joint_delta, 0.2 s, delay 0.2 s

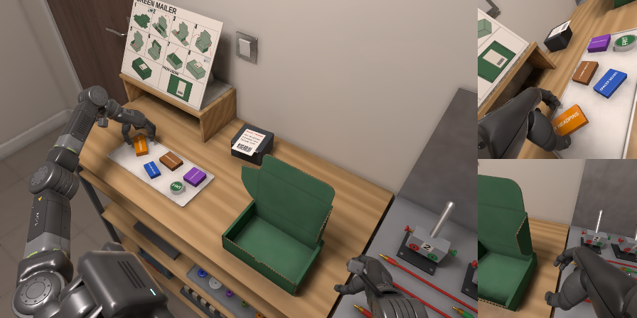R joints 133 68 -102 108 97 -56 55, 553 -235 942, -1 50 -87, 100 -4 -4, 52, tips 15 13 124, 24 81 125, 6 80 125, -10 40 66, -21 39 60. L joints 103 61 -61 36 98 -86 -58, 592 588 863, 0 0 -100, -84 54 0, 62, tips 15 -9 125, 23 -86 126, 6 -86 125, -10 -41 66, -22 -39 60. Torso joints 125. Base. Camera 142 -248 1686, 53 44 -73, 63 -77 0

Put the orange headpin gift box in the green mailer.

R501500501500501499500501t500500500i500500500m501500500r500500500l501500500 L484515460518547529490483t500490499i500509499m500510499r500500499l501500499 B500500500
